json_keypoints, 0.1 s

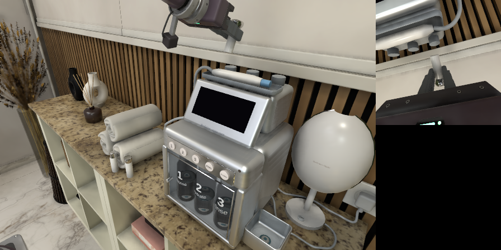R 708 -25 449, 92 -5 -39, 6 100 1, 22. Camera 202 -343 504, 65 59 -47, 68 -73 2
{"arm": {"points": [597.8, -18.9, 496.1, 706.8, -46.0, 449.0, 709.3, -4.6, 449.2]}}

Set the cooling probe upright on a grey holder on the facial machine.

{"arm": {"points": [594.0, -16.3, 478.0, 709.2, -33.6, 447.4, 710.5, -12.6, 447.5]}}
